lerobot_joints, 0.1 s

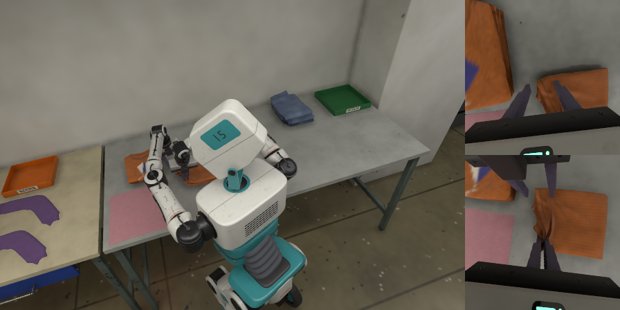R joints 120 2 -111 90 -75 73 105, 474 29 860, 27 -6 -96, -38 -92 -5, 8. L joints 94 -3 -83 34 93 -91 -162, 613 6 843, 1 -16 -99, -33 -93 14, 64. Torso joints 213. Base. Camera -528 435 1936, 60 -43 -67, -64 -77 -8
{"right_j1.pos": 120.2, "right_j2.pos": 2.2, "right_j3.pos": -111.4, "right_j4.pos": 90.0, "right_j5.pos": -75.2, "right_j6.pos": 73.1, "right_j7.pos": 104.9, "right_grip.pos": 6, "left_j1.pos": 94.1, "left_j2.pos": -2.6, "left_j3.pos": -82.9, "left_j4.pos": 33.8, "left_j5.pos": 93.2, "left_j6.pos": -91.3, "left_j7.pos": -162.2, "left_grip.pos": 50, "t1.pos": 212.8, "forward.pos": 0.0, "left.pos": 0.0, "turn_left.pos": 0.0}

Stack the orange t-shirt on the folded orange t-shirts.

{"right_j1.pos": 120.2, "right_j2.pos": 2.3, "right_j3.pos": -111.4, "right_j4.pos": 90.1, "right_j5.pos": -75.2, "right_j6.pos": 73.0, "right_j7.pos": 104.9, "right_grip.pos": 4, "left_j1.pos": 92.9, "left_j2.pos": -2.3, "left_j3.pos": -83.0, "left_j4.pos": 34.6, "left_j5.pos": 92.6, "left_j6.pos": -90.3, "left_j7.pos": -161.8, "left_grip.pos": 50, "t1.pos": 212.8, "forward.pos": 0.0, "left.pos": 0.0, "turn_left.pos": 0.0}
